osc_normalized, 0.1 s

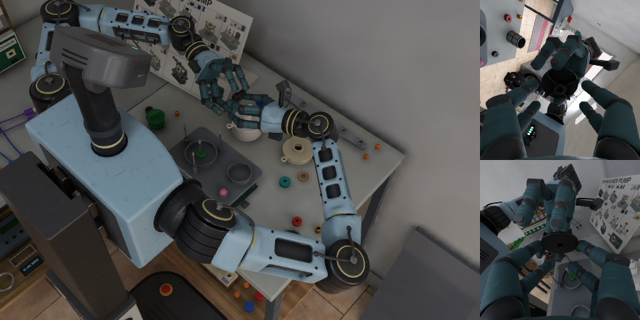R 392 -12 294, -21 95 -21, 89 11 -43, 47, tips 19 -32 131, 19 32 131, -19 21 130, -19 -21 129. L 383 4 322, -20 -96 -19, 44 -27 86, 62, tips 19 39 131, 19 -39 131, -19 -39 131, -19 39 131. Base. Camera -216 -598 1230, 43 41 -81, 69 -72 0

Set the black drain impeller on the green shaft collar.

[0.000, 0.000, 0.000, 0.000, 0.000, 0.000, 0.41, 0.000, 0.000, 0.000, 0.000, 0.000, 0.000, 0.000, 0.000, 0.000, 0.000, 0.000, 0.000, 0.000, 0.000, 0.000, 0.000, 0.000, 0.000, -0.09, 0.000, -0.007, 0.000, 0.000, 0.010, 0.000, 0.000, 0.010, 0.000, 0.000, -0.010, 0.000, 0.000, 0.000, 0.000]
